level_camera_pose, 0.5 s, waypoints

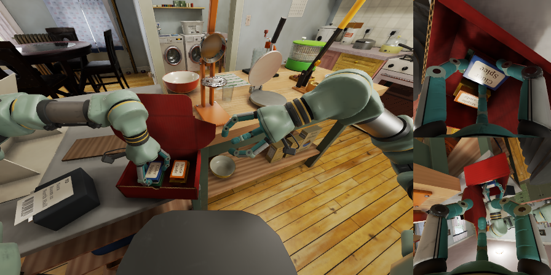R 70 264 275, -77 62 11, -52 -53 -66, 39, tips 0 -28 147, 24 14 147, -24 14 147. L -185 407 272, 1 100 -3, -84 2 54, 57, tips 0 38 146, 31 -18 146, -32 -17 146. Base. Head 0 42. Camera 1284, 0 67 74, 100 0 0
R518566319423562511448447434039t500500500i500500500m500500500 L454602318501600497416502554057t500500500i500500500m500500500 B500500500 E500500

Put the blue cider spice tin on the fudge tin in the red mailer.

R518566319423562511448447434040 L454602318501600497416502554068t500505500i505497500m495497500
